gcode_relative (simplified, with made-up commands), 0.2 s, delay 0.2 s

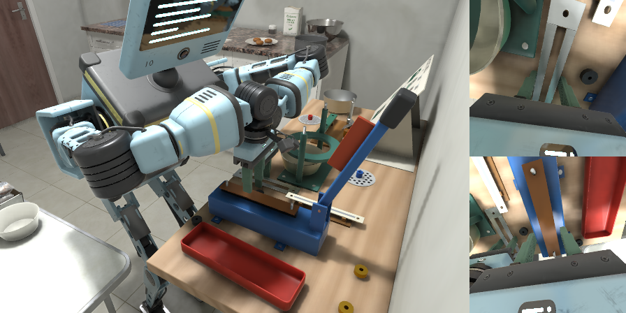R 477 -16 970, 0 0 -100, 21 -98 0, 48. L 397 126 862, 1 0 -100, 20 -98 0, 43. Base. Camera 874 -506 1434, -58 62 -53, 74 68 -1

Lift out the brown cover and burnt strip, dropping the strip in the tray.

T1 G91 G1 X-0.1 Y0.3 Z-11.4
T2 G91 G1 X0.0 Y0.0 Z0.0 A0.0 B0.0 C0.0 S39.2
